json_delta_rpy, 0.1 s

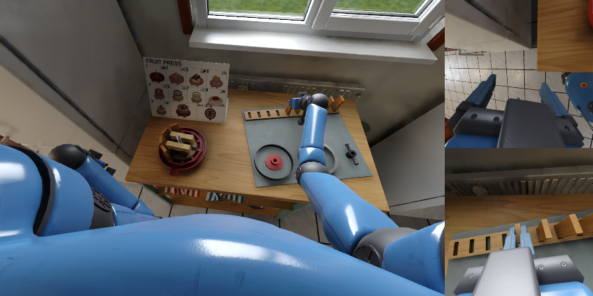R 774 -279 104, 68 14 -72, 21 -98 1, 11. L 287 512 168, 23 33 -92, -21 -90 -38, 94. Base. Camera 95 8 785, 47 6 -88, 12 -99 0

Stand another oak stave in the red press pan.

{"right": {"position": {"x": 0.1, "y": 0.0, "z": 4.3}, "grip": 0.00}}
